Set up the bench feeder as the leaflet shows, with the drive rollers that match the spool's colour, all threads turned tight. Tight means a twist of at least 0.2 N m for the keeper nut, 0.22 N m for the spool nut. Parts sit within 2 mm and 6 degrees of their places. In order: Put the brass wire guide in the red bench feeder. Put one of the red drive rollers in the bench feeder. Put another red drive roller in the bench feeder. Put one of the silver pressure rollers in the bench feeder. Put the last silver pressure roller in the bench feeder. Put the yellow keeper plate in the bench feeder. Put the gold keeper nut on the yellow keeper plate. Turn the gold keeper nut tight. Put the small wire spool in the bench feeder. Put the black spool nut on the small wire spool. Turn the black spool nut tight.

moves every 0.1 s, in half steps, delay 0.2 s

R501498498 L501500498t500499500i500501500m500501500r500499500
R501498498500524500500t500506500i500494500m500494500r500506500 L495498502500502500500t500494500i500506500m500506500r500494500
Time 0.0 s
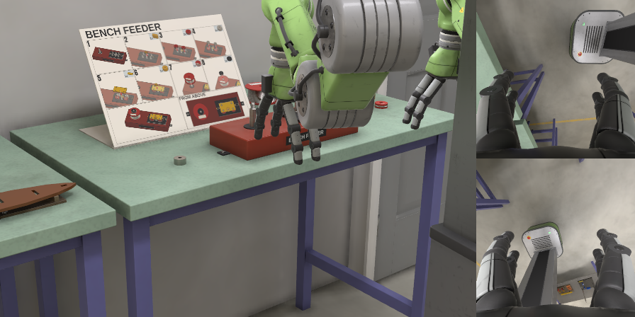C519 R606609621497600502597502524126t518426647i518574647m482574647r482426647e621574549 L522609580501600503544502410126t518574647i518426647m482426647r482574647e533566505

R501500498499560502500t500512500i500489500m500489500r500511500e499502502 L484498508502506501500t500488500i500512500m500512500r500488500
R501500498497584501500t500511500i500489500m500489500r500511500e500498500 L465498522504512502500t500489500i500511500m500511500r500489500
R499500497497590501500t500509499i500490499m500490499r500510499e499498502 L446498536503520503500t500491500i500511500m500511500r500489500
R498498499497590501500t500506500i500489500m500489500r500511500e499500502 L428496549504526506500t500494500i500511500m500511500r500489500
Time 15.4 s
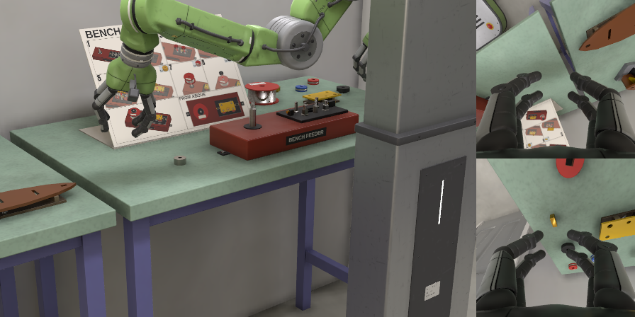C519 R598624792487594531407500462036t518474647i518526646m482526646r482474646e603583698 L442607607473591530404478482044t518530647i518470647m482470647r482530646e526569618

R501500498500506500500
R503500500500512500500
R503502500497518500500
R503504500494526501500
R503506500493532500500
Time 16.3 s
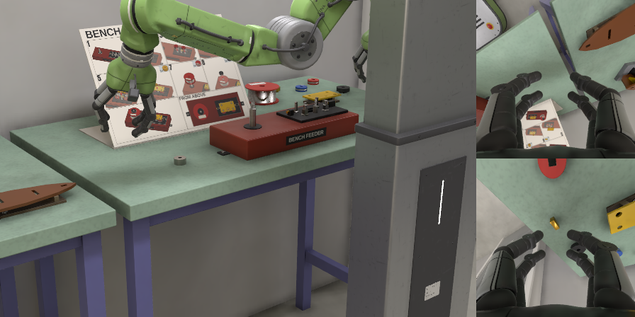C519 R599626792497596529400499492036t518474647i518526646m482526646r482474646e602583699 L442607607473591530404478482044t518530647i518470647m482470647r482530646e526569618

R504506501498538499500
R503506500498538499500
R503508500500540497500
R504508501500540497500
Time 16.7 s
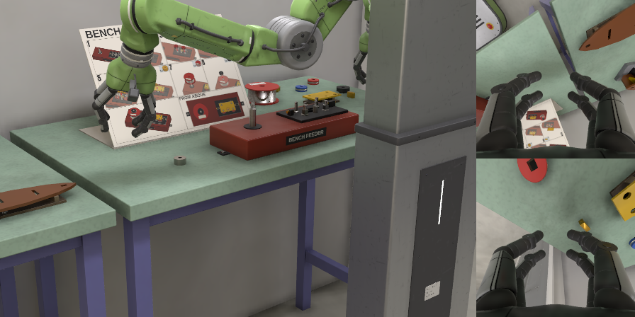C519 R600627793505596527402500520036t518474647i518526646m482526646r482474646e601583700 L442607607473591530404478482044t518530647i518470647m482470647r482530646e526569618

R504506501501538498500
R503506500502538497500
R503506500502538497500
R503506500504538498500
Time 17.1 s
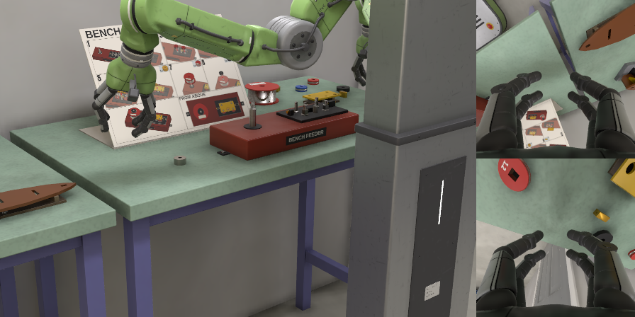C519 R601630793514596524412501548036t518474647i518526646m482526646r482474646e600583702 L442607607473591530404478482044t518530647i518470647m482470647r482530646e526569618

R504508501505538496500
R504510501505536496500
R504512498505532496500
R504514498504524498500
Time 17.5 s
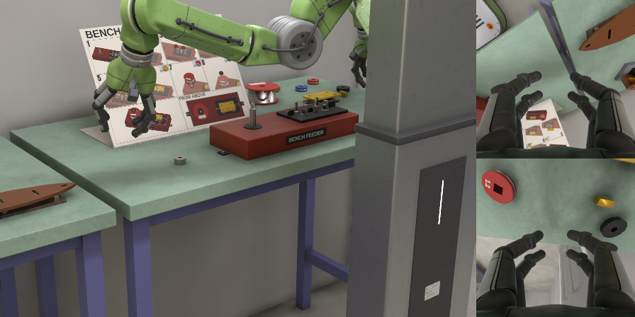C519 R602631793523595521429501571036t518474647i518526646m482526646r482474646e598583704 L442607607473591530404478482044t518530647i518470647m482470647r482530646e526569618

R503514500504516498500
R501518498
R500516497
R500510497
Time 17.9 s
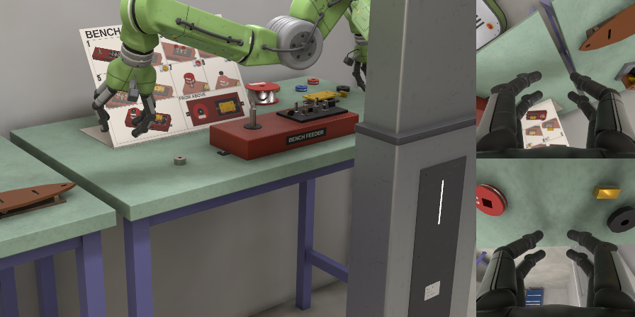C519 R603635793528594520442500581036t518474647i518526646m482526646r482474646e597584705 L442607607473591530404478482044t518530647i518470647m482470647r482530646e526569618

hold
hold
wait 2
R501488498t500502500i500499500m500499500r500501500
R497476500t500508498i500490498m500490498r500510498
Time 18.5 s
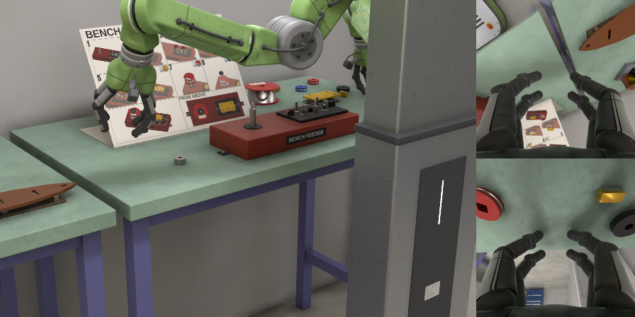C519 R603637793528594520442500581036t518474647i518526646m482526646r482474646e597584705 L442607607473591530404478482044t518530647i518470647m482470647r482530646e526569618

R480470503500502500500t500503500i500498500m500498500r500502500
R461472506t500506498i500493498m500493498r500507498
R441482514500502500500t500498501i500502501m500502501r500498501
R425494517500502500500
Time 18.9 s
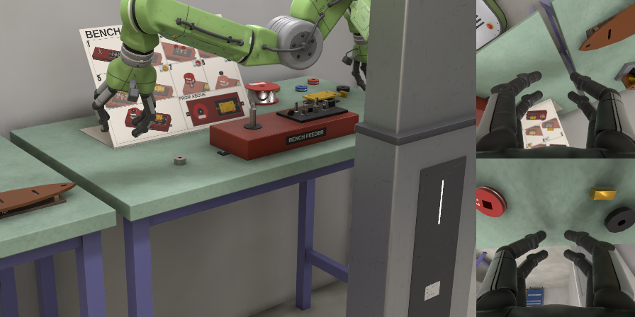C519 R601633794528594520442500581026t518479646i518521646m482521646r482479646e597584706 L442607607473591530404478482044t518530647i518470647m482470647r482530646e526569618

R427502516500504500500
R440508511
R468516504
R490520500
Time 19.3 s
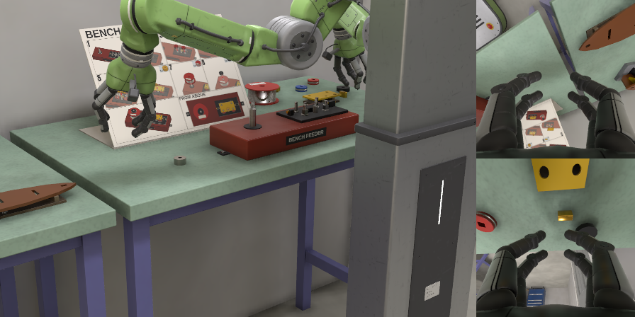C519 R587631797529594519444500583029t518477647i518522646m482522646r482478646e591581712 L442607607473591530404478482044t518530647i518470647m482470647r482530646e526569618

R501522498
R503516500
R504510498
R501502498
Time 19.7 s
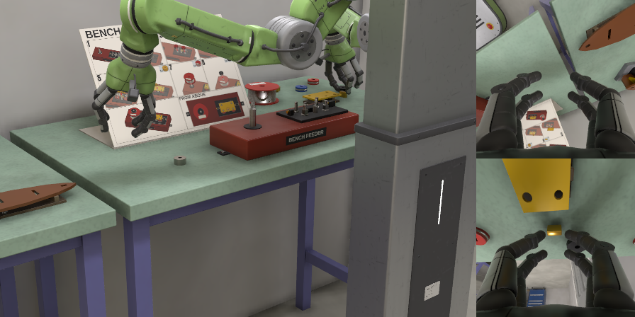C519 R582635798529594519444500583029t518477647i518522646m482522646r482478646e589580713 L442607607473591530404478482044t518530647i518470647m482470647r482530646e526569618

hold
hold
hold
Rt500503500i500498500m500498500r500502500
Rt500506500i500495500m500495500r500505500
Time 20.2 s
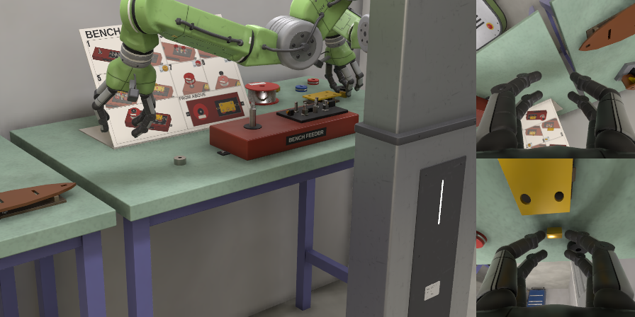C519 R582637798529594519444500583029t518477647i518522646m482522646r482478646e589581713 L442607607473591530404478482044t518530647i518470647m482470647r482530646e526569618

hold
Rt500506500i500495500m500495500r500505500
Rt500501500i500501500m500495500r500505500
Rt500504498i500495498m500497499r500503499
Rt500507497i500489496m500493497r500507497
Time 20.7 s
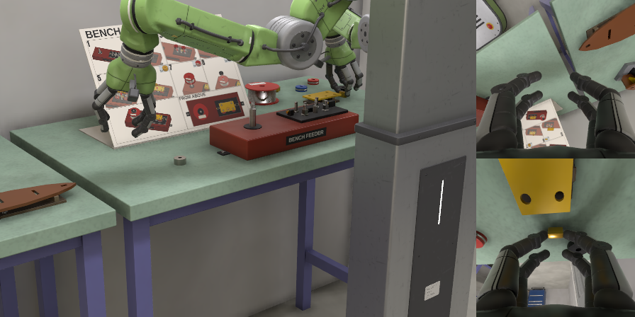C519 R582637798529594519444500583021t518482647i518519647m482518646r482482646e589581713 L442607607473591530404478482044t518530647i518470647m482470647r482530646e526569618

Rt500510496i500485494m500490495r500510495
Ri500485495
Rt500510496m500494498r500506498
R501496498
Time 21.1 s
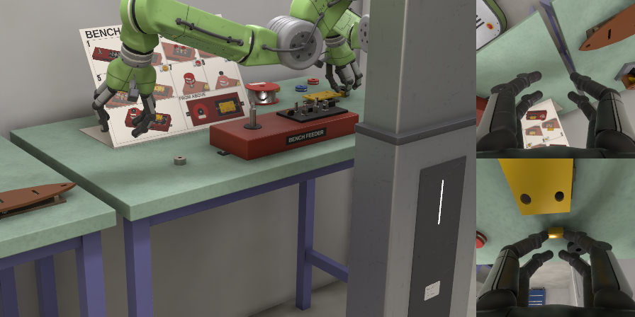C519 R582637798529594519444500583019t518483647i518519646m482510644r482490644e589581713 L442607607473591530404478482044t518530647i518470647m482470647r482530646e526569618

R501486498m500498500r500502500
R498474496
R486460492499494502500
R472450484496486502500
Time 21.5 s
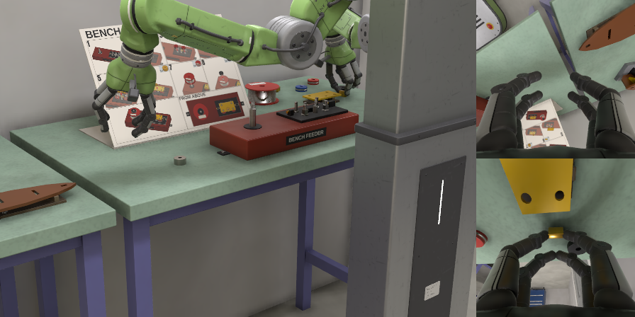C519 R582636798529594519444500583019t518483646i518518646m482507643r482493643e589581713 L442607607473591530404478482044t518530647i518470647m482470647r482530646e526569618

R450450473493476502500
R432454465493468502500
R424458459493464502500
R424458459492462504500
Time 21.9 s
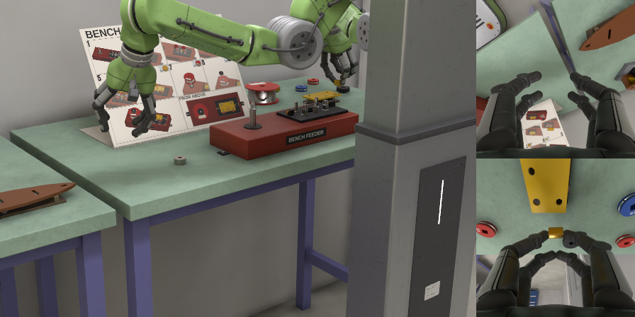C519 R576626795525595520436501577019t518483646i518518646m482507643r482493643e588579711 L442607607473591530404478482044t518530647i518470647m482470647r482530646e526569618

R426462456494462505500
R431466452495462504500
R436472446495462504500
R440476439495462504500
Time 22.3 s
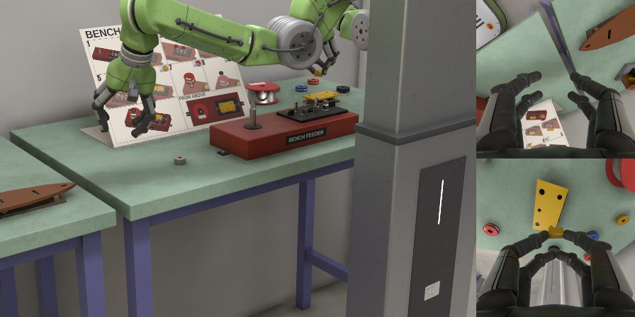C519 R560618786517596522417502556019t518483646i518518646m482507643r482493643e584578707 L442607607473592530404478482044t518530647i518470647m482470647r482530646e526569618

R446482431498462503500
R450488426498462503500
R457494419498462503500
R463498416500462503500
